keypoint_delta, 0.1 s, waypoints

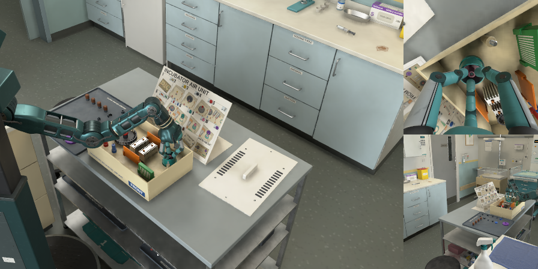R -82 1206 1296, 0 100 0, -98 0 18, 17, tips 0 -15 152, 15 9 153, -15 8 152. Base. Camera 1308, 3 65 76, 100 -4 0

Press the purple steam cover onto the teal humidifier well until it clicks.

R499487500505500499496500501t500497500i501500500m499501500 B500500500
